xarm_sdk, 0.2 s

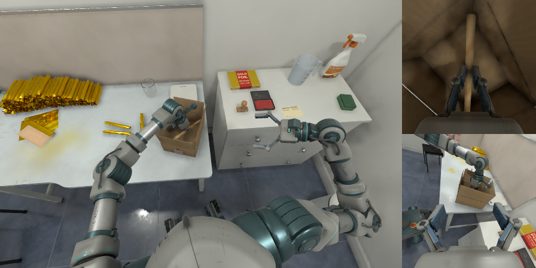R 328 -316 309, 55 75 -36, 83 -43 35, 96. L 570 -122 65, 8 -22 -97, -94 -33 0, 15. Base. Camera 109 -29 827, 46 -18 -87, -36 -93 0
right.set_servo_cartesian([327.8, -315.9, 308.8, 135.8, -59.6, 102.5])
right.set_gripper_position(850)
left.set_servo_cartesian([570.0, -122.1, 64.8, -179.9, -13.2, -70.8])
left.set_gripper_position(133)
base.move(0.0, 0.0, 0.0)

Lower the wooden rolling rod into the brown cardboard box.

right.set_servo_cartesian([327.8, -315.9, 308.8, 135.8, -59.5, 102.5])
left.set_servo_cartesian([570.6, -121.8, 45.0, -179.8, -13.3, -70.8])
left.set_gripper_position(0)
base.move(0.0, 0.1, 0.0)
